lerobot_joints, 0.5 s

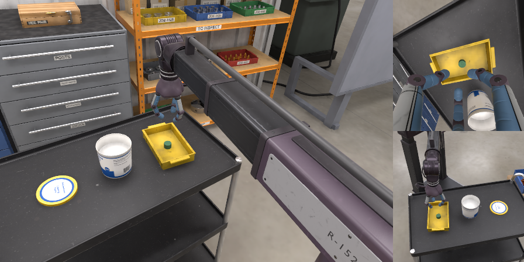R joints 46 173 170 -2 -88 -136, 594 -577 996, 0 -5 -100, 0 100 -5, 41, tips 0 -28 146, 25 14 147, -25 14 147. Torso joints 762. Camera 302 198 1561, 19 -77 -61, -95 -29 7
{"j1.pos": 46.0, "j2.pos": 173.3, "j3.pos": 170.4, "j4.pos": -2.2, "j5.pos": -87.9, "j6.pos": -136.0, "grip.pos": 29, "thumb_x.pos": 0.0, "thumb_y.pos": -28.3, "thumb_z.pos": 146.4, "index_x.pos": 25.0, "index_y.pos": 14.1, "index_z.pos": 146.6, "middle_x.pos": -25.0, "middle_y.pos": 14.1, "middle_z.pos": 146.7, "t1.pos": 761.9}

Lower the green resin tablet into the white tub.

{"j1.pos": 46.0, "j2.pos": 173.3, "j3.pos": 170.4, "j4.pos": -2.2, "j5.pos": -87.9, "j6.pos": -136.0, "grip.pos": 29, "thumb_x.pos": 0.0, "thumb_y.pos": -28.9, "thumb_z.pos": 146.1, "index_x.pos": 25.4, "index_y.pos": 14.2, "index_z.pos": 146.7, "middle_x.pos": -25.4, "middle_y.pos": 14.2, "middle_z.pos": 146.8, "t1.pos": 704.0}
